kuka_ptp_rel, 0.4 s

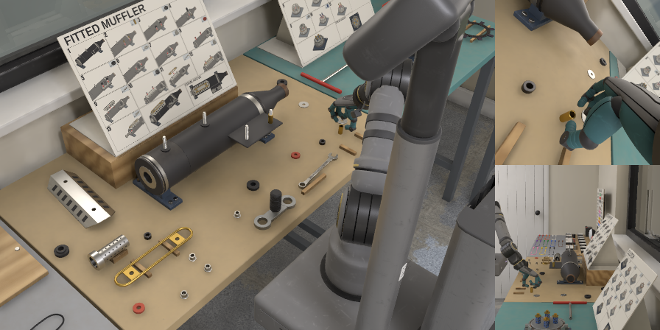R joints 62 45 1 84 51 37 -89, 391 -419 844, 0 0 -100, 98 -18 0, 17, tips 14 19 91, 14 60 92, 5 36 62. Torso joints 524. Base. Camera -286 710 1828, 51 -56 -66, -74 -67 0

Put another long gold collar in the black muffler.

PTP_REL {A1 0.26, A2 0.76, A3 0.38, A4 -0.08, A5 0.37, A6 -0.56, A7 -0.73}
GRIP(14.6)
SET_thumb({thumb_x 0.0, thumb_y 2.7, thumb_z 0.2})
SET_index({index_x -0.5, index_y -1.9, index_z 0.0})
